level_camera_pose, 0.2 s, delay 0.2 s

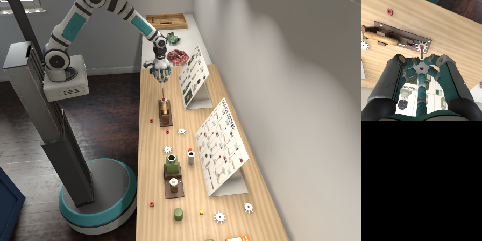R -130 852 1338, 0 100 0, 51 0 86, 29, tips 0 -22 147, 21 -7 147, 13 19 146, -13 18 147, -22 -7 147. Base. Camera 1059, -1 67 74, 100 2 0
R467713585500600500551500586029t500500500i500500500m500500500r500500500l500500500 B500500500

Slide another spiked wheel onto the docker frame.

R467715585500600500551500586014t500513493i483505491m490486491r510484490l518506491
